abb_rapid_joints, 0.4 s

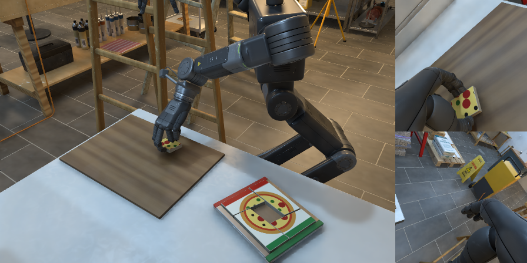R joints 130 7 -79 89 -93 101 -99, 432 63 320, 0 0 -100, 100 0 0, 96, tips 15 -12 123, 21 106 124, 4 106 125, -13 107 122, -28 104 102. L joints -7 116 -5 129 59 -67 109, 385 443 37, 0 0 -100, -61 -79 0, 40, tips 15 -20 124, 23 -75 125, 6 -75 125, -10 -43 55, -22 -42 51. Torso joints 230. Base. Camera 287 1264 654, 1 -82 -57, -100 -1 0
T_ROB_R: MoveAbsJ [129.9,7.2,-78.9,88.9,-92.9,100.8,-99.0], vmax, fine, tool0;
T_ROB_R: g_MoveTo 96.0;
T_ROB_R: Set_thumb [14.9,-12.0,123.1];
T_ROB_R: Set_index [21.1,105.6,124.2];
T_ROB_R: Set_middle [3.9,106.3,125.3];
T_ROB_R: Set_ring [-12.5,106.7,121.6];
T_ROB_R: Set_little [-28.2,104.3,102.2];
T_ROB_L: MoveAbsJ [-6.9,116.3,-4.6,129.5,59.3,-67.1,109.5], vmax, fine, tool0;
T_ROB_L: g_MoveTo 40.3;
T_ROB_L: Set_thumb [15.0,-19.6,124.0];
T_ROB_L: Set_index [23.3,-75.0,125.4];
T_ROB_L: Set_middle [6.0,-74.9,124.9];
T_ROB_L: Set_ring [-10.3,-43.0,55.5];
T_ROB_L: Set_little [-21.9,-41.8,50.7];
Set_torso [229.9];
Set_base [0.0,0.0,0.0];

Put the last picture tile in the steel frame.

T_ROB_R: MoveAbsJ [129.8,7.2,-78.9,88.9,-93.0,100.7,-98.9], vmax, fine, tool0;
T_ROB_L: MoveAbsJ [20.1,125.5,-32.3,131.7,64.6,-53.9,97.2], vmax, fine, tool0;
T_ROB_L: g_MoveTo 25.2;
T_ROB_L: Set_thumb [16.1,-34.9,120.8];
T_ROB_L: Set_index [22.5,-66.7,124.1];
T_ROB_L: Set_middle [6.3,-66.0,122.7];
T_ROB_L: Set_ring [-10.6,-43.5,55.3];
T_ROB_L: Set_little [-21.5,-41.8,50.7];
